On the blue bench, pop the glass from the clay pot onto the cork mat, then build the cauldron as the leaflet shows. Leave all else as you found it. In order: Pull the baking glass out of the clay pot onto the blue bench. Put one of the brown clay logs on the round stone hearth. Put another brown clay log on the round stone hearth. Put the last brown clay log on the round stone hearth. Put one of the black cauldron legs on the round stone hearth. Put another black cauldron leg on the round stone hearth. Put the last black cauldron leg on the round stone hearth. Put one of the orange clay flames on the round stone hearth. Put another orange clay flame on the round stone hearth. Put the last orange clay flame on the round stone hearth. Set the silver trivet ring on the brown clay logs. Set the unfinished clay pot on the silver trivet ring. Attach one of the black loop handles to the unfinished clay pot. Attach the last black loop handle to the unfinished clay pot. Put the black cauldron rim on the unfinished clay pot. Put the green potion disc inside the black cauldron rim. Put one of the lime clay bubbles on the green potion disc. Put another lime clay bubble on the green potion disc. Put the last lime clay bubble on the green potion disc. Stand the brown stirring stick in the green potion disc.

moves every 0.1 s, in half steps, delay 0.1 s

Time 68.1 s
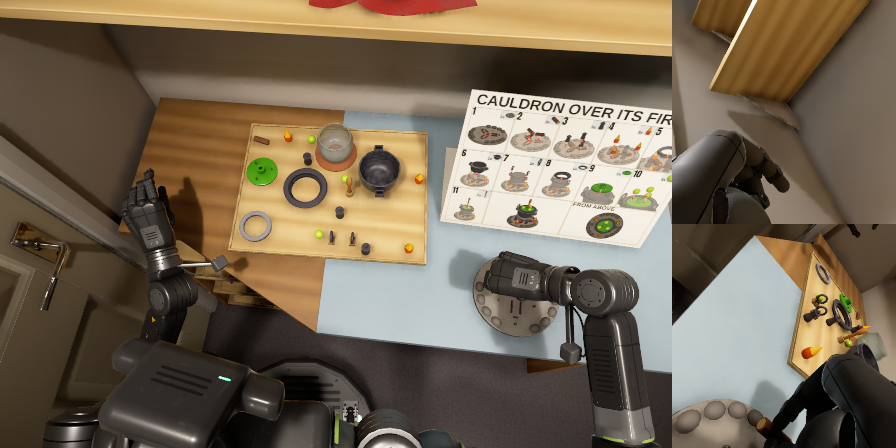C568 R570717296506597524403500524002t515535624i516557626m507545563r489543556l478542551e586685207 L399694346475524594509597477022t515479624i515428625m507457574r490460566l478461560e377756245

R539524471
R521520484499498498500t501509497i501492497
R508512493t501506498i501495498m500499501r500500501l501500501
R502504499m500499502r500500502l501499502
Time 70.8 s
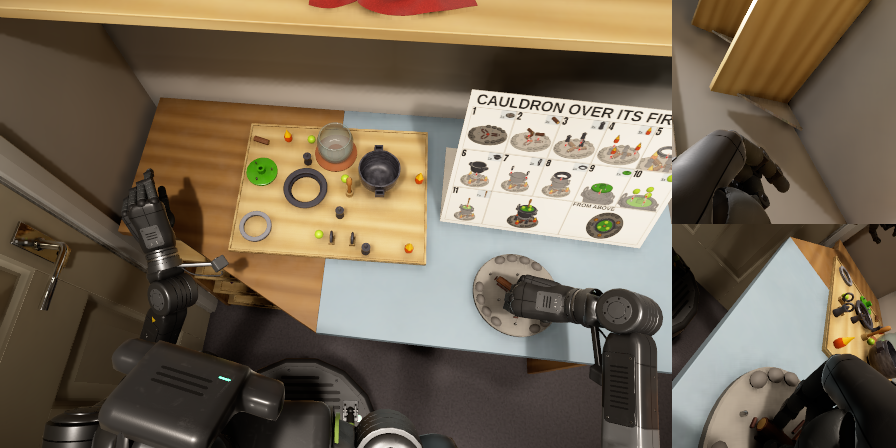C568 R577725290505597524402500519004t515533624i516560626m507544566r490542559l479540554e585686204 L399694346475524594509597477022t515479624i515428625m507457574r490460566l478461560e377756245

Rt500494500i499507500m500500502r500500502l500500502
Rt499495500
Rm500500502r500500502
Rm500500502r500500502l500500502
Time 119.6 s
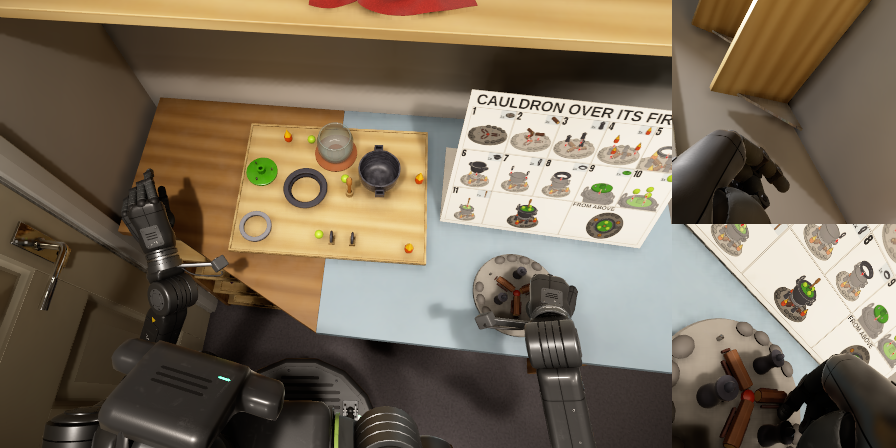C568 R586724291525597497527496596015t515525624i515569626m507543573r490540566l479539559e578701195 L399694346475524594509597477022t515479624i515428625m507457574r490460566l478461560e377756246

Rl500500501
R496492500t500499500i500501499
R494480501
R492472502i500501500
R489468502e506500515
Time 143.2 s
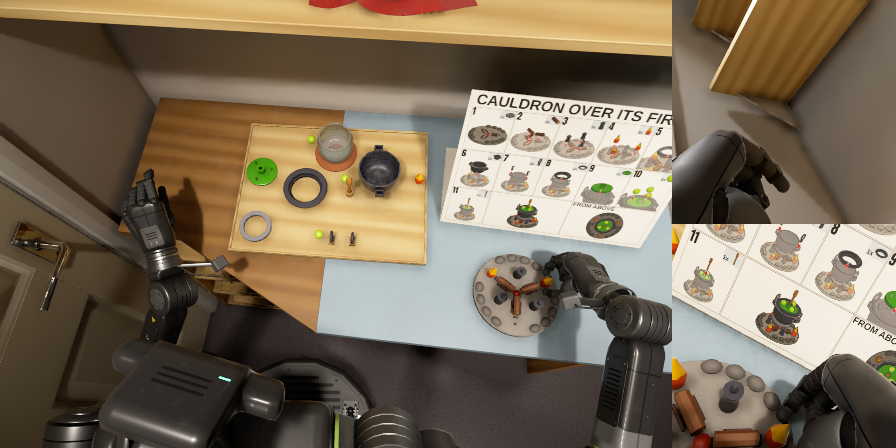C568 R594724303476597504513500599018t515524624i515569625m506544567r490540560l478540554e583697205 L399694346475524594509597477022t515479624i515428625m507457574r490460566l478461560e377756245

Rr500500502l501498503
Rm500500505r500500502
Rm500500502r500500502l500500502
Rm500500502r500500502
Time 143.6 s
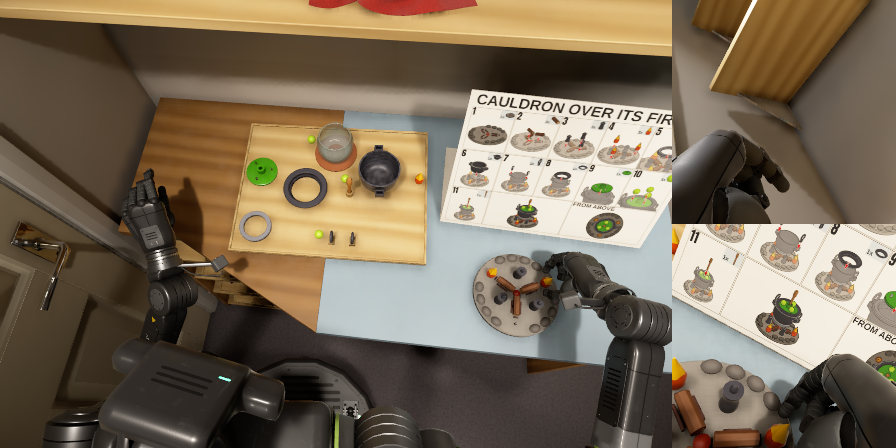C568 R594724303476597504513500599019t515523624i515570625m506543573r490540564l479538558e583697205 L399694346475524594509597477022t515479624i515428625m507457574r490460566l478461560e377756245

Rr500500502
R500492500l500501501
R502482499
R504472500l500500501
R504468500
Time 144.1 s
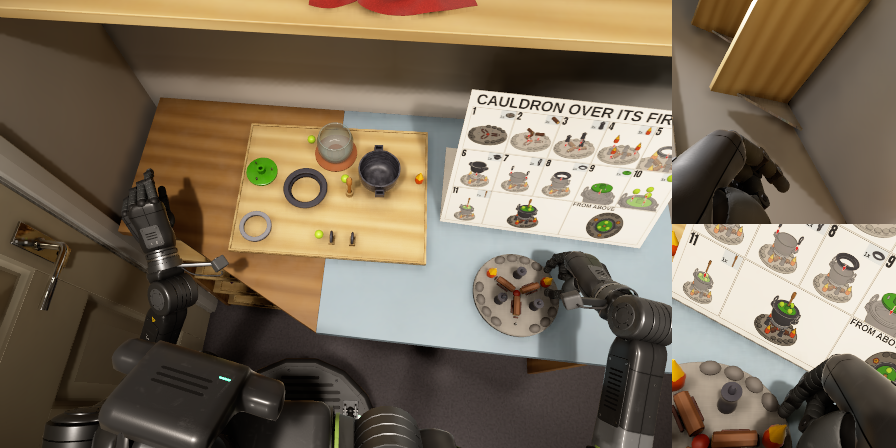C568 R595722303476597504513500599019t515523624i515570625m506543574r490540566l479539559e583697206 L399694346475524594509597477022t515479624i515428625m507457574r490460566l478461560e377756245

R493464504500500496500t500502500i500498500
R468456516499498491500t500507499i500494499m500500499r500500499l500500499e506490515
R438458529497496483500t500502500i500499500m500500501r499500500l501500500e510486525
R415470540499496478500t500499500m500500501r500500501e512476528
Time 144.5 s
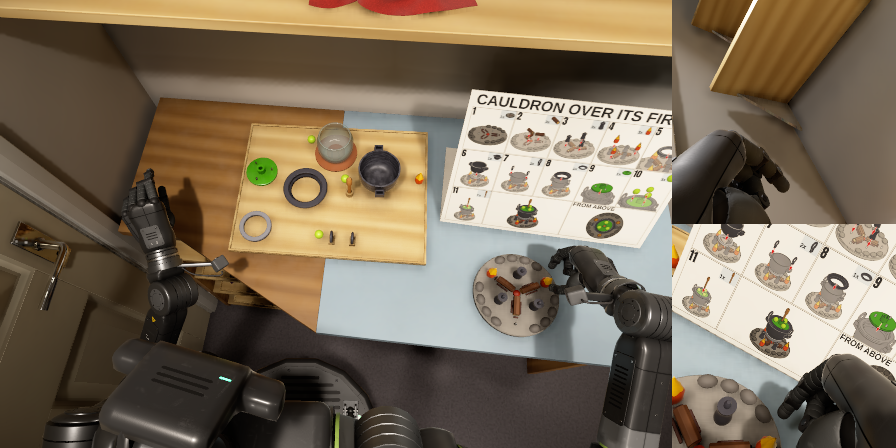C568 R593716304479598503513499599015t515526624i515568625m506543574r490540565l478539559e584695208 L399694346475524594509597478022t515479624i515428625m507457574r490460566l478461560e377756245

R401482548498496473500r500500501e514466540
R396486556499496470500t500498500e516456560
R401488560498496469500
R404490565497494467500
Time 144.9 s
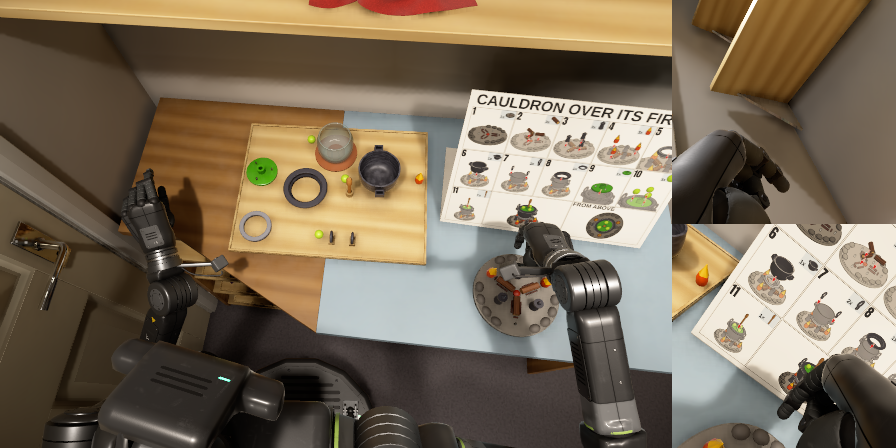C568 R572711316500600501510499600016t515525624i515569625m506543575r490540566l479539560e588685221 L399694346475524594509597477022t515479624i515428625m507457574r490460566l478461560e377757245

R406490568497494467500
R406490568500494468500
R407490567498494469500e473424626
R407490567498494469500
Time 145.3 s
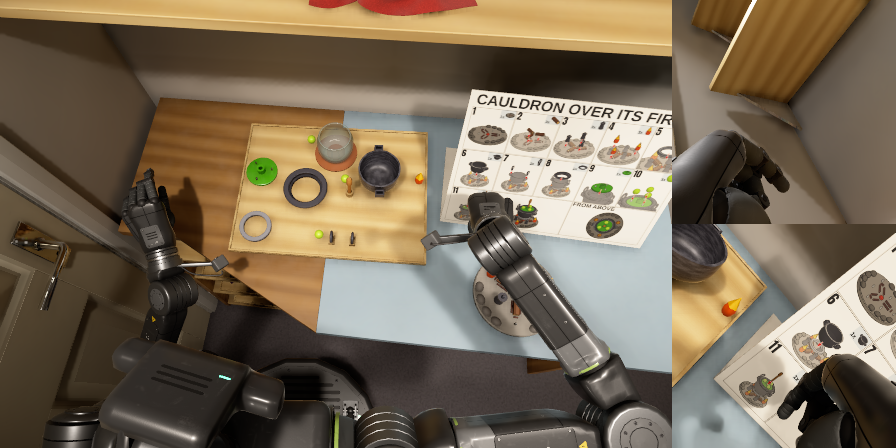C568 R555709328522598500506499600017t515525624i515569625m506543575r490540566l479539560e588673240 L399694346475524594509597477022t515479624i515428625m507457574r490460566l478461560e377756246

R409486571499496470500
R414490575499496475500
R420490581500496479500
R428492583500498488500e420466597
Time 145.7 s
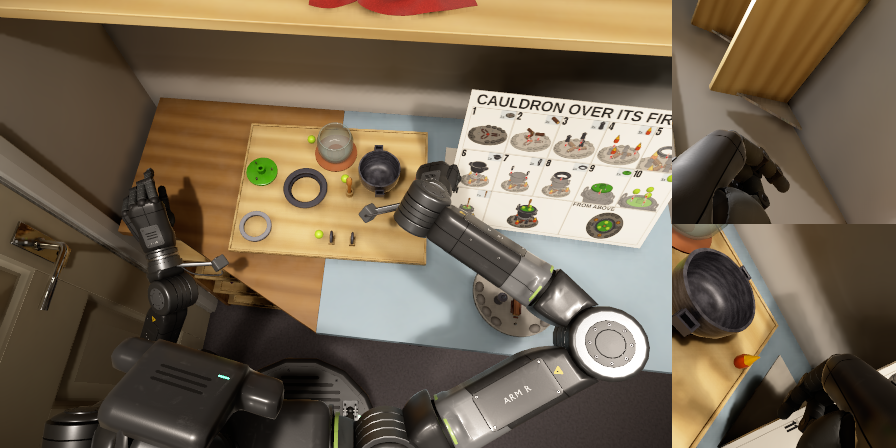C568 R537707344542591499502500600017t515525624i515569625m506543575r490540566l479539560e576659268 L399694346475524594509597477022t515479624i515428625m507457574r490460566l478461560e377756245

R441502578501498495500e432478574
R467524563
R490540543
R507538519
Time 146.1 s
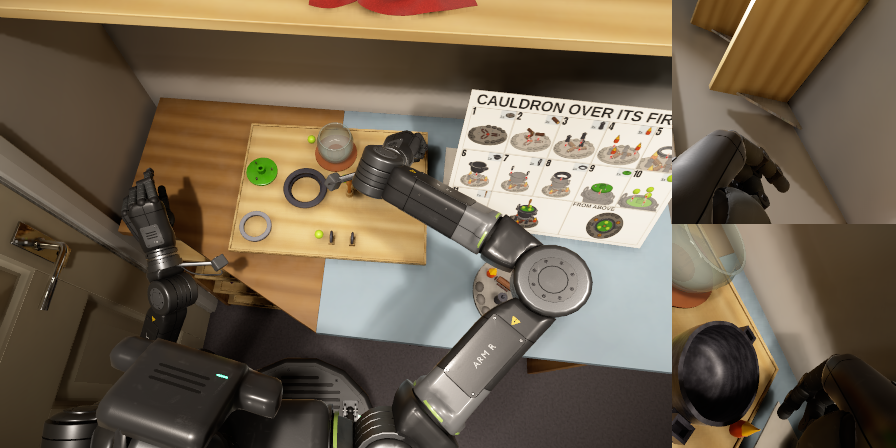C568 R525710362547588499501500600017t515525624i515569625m506543575r490540566l479539560e561656286 L398694346475524594509597477022t515479624i515428625m507457574r490460566l478461560e377756245

R512524505
R508510498
hold
hold
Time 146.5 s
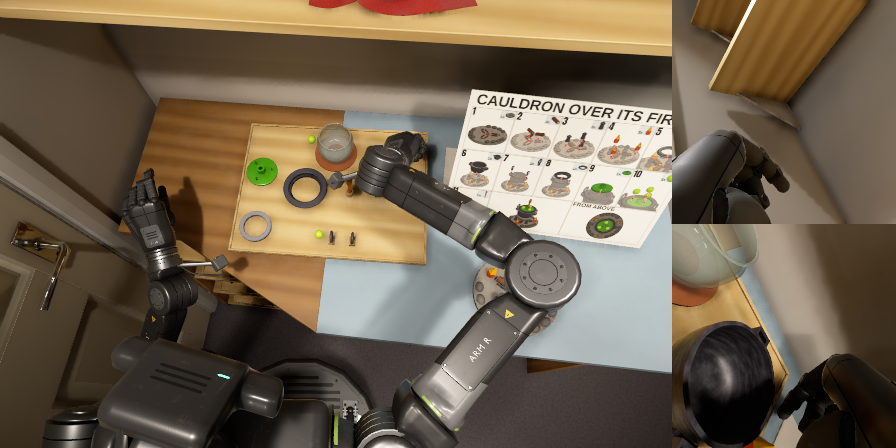C568 R527715363547588500501500600017t515525624i515569625m506543575r490540566l479539560e562658286 L399694346475524594509597477022t515479624i515428625m507457574r490460566l478461560e377756245

hold
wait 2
R500496496
hold
hold
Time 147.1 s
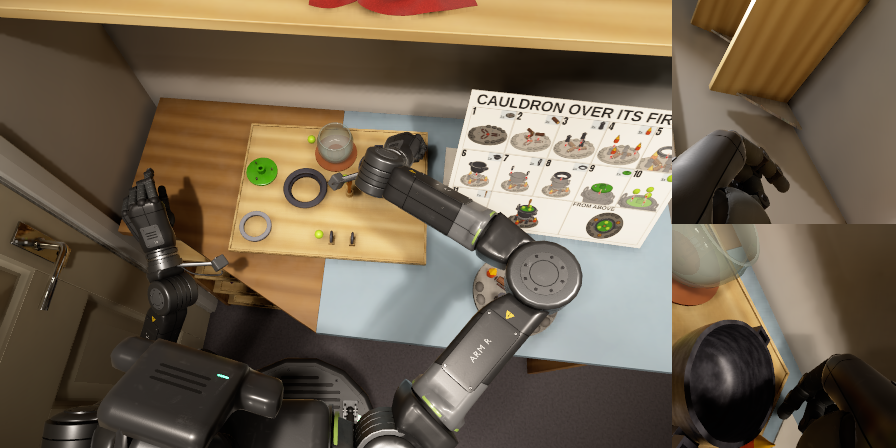C568 R527715363547588500501500600017t515525624i515569625m506543575r490540566l479539560e562658286 L399694346475524594509597477022t515479624i515428625m507457574r490460566l478461560e377756245

hold
R512516500
R523536500
R525542499
R520536498
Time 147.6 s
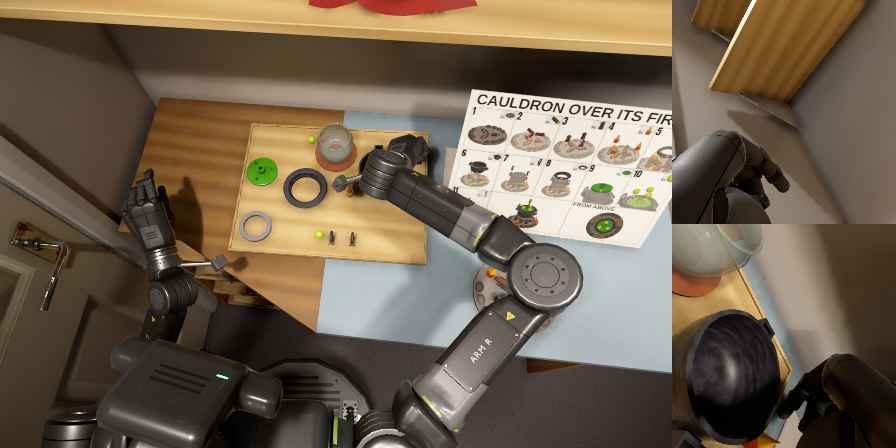C568 R529719363547588500501500600017t515525624i515569625m506543575r490540566l479539560e563660285 L398694346475524594509597477022t515479624i515428625m507457574r490460566l478461560e377756245

R514526496
R510516497499500498500
R503506498
hold
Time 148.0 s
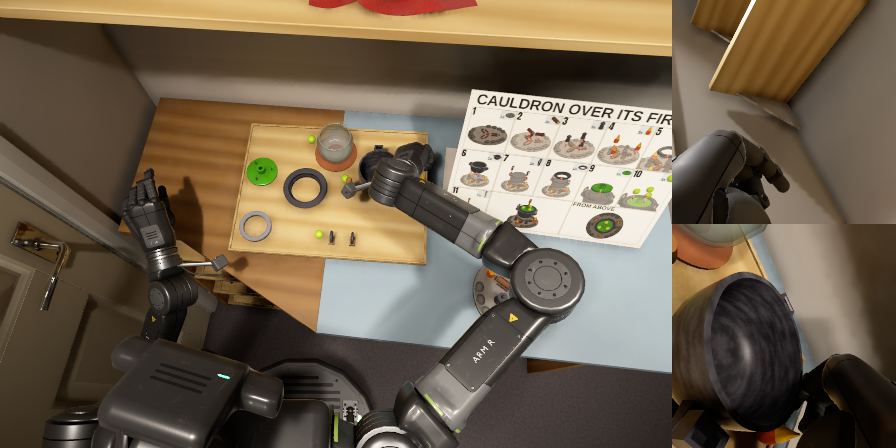C568 R533725363547588500501500600017t515525624i515569625m506543575r490540566l479539560e565663284 L399694346475524594509597477022t515479624i515428625m507457574r490460566l478461560e377756245

R499498498
R499498498t500505500i500495500
hold
Ri500495500
Rt500504500i500495500
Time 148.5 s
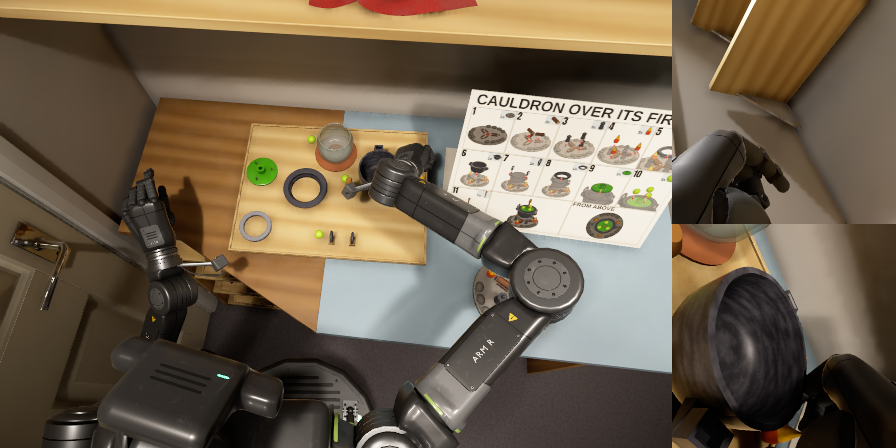C568 R533726363547588499501500600010t515529624i515565625m506543575r490540566l479539560e565664285 L399694346475524594509597477022t515479624i515428625m507457574r490460566l478461560e377756245

Ri500495500
R499498498t500503500i501495500
Rt500499500i500499500
Rt500504499i500495499m500500499r500500499l500500499
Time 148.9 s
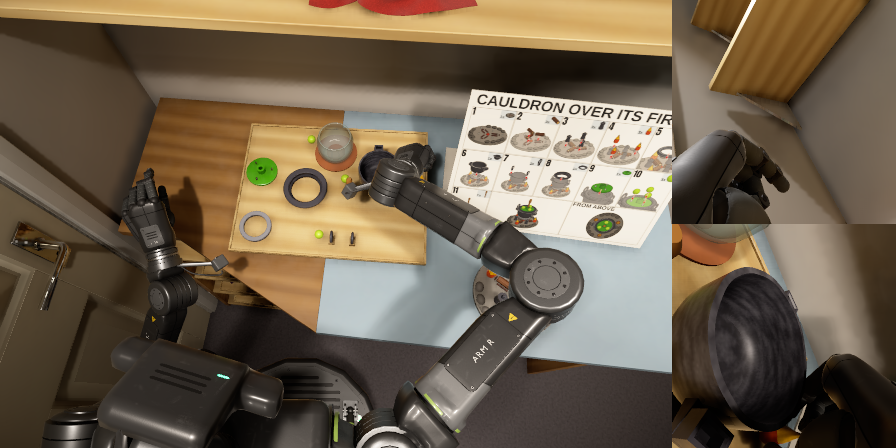C568 R533726363547588500501500600006t515531624i516561626m506543575r490540566l479539560e565664285 L399694346475524594509597477022t515479624i515428625m507457574r490460566l478461560e377756245

Rt501509497i501492497m500500497r500500497l500500498
Rt501512497i502489496l500500497
Rm500500497r500500497
Rt501511497m500500497r500500497l501501497
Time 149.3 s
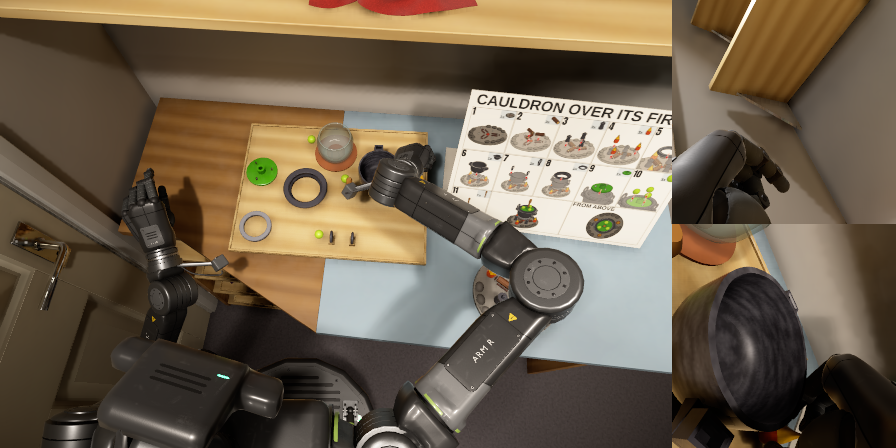C568 R533726363547588499501500600005t515532624i516559625m506543572r490540564l479539558e565664285 L399694346475524594509597477022t515479624i515428625m507457574r490460566l478461560e377756245

Rm500500497r500500497
Rm500500497r500500497l501501498
Rm500500497r500500497l500500498
R499492498
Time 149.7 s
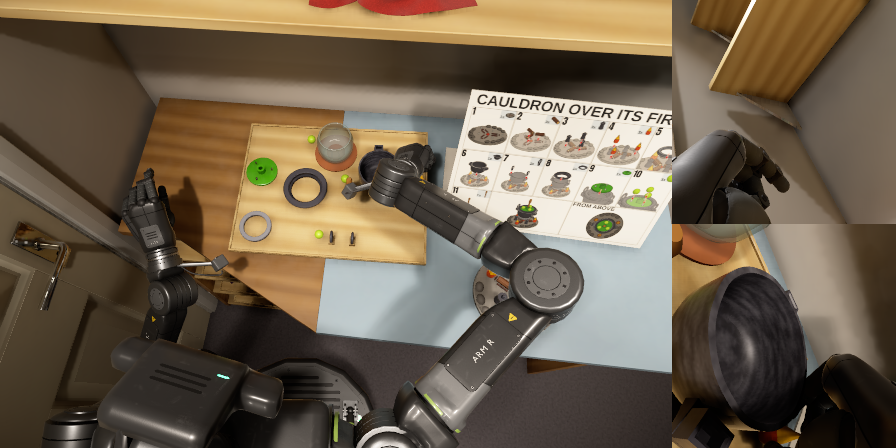C568 R533726363547588499501500600005t515532624i516559625m507544568r490540560l479540554e565664285 L399694346475524594509597477022t515479624i515428625m507457574r490460566l478461560e377756245

R499482498m500500497r500501498l500500498e497486499
R498462489500498500500
R498436476500492500500m500500497r499501498l500501499
R498430448500486500500
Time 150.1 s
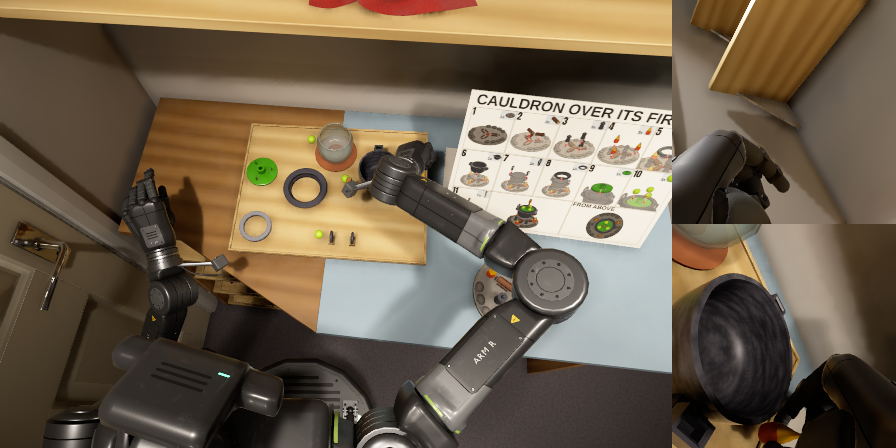C568 R533719361547588501498500600005t515532624i516559625m507544565r490541557l479540552e567660282 L399694346475524594509597477022t515479624i515428625m507457574r490460566l478461560e377757246

R498448413500482500500
R504474391499478498500m500501499r500502499l500501499e559502418
R516488387500476500500e561516402
R536494394498474501500
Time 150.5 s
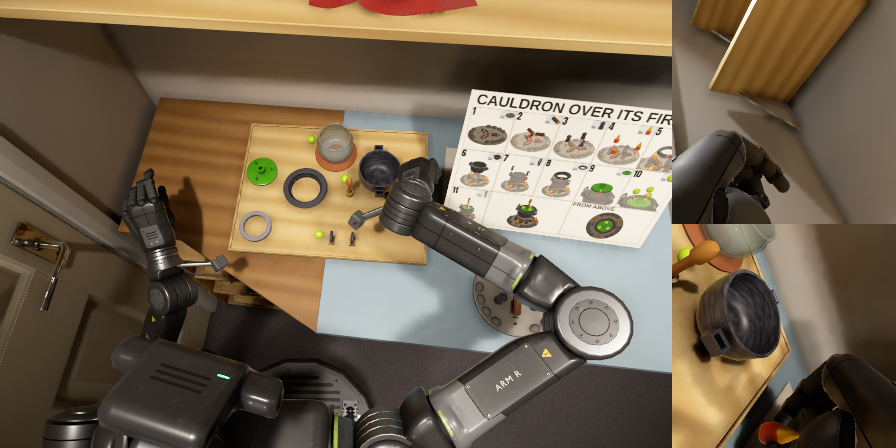C568 R534711344547588508485500599005t515532624i516559625m507544563r490542556l478541551e575659270 L399694346475524594509597477022t515479624i515428625m507457574r490460566l478461560e377756245

R563500408497474499500
R578498416497474499500
R580496415498472501500
R575496410500472500500
